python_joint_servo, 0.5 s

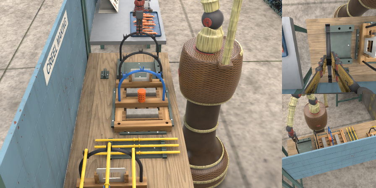R joints 42 17 36 89 -1 38 -41, 451 -374 283, 0 -1 -100, 0 100 -1, 15. Torso joints 378. Base. Camera 532 1703 1324, -4 -79 -61, -100 4 1
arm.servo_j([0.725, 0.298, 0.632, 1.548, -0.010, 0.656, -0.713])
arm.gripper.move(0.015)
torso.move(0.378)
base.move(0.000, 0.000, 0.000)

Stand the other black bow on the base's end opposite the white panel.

arm.servo_j([0.725, 0.218, 0.579, 1.568, -0.008, 0.771, -0.715])
arm.gripper.move(0.000)
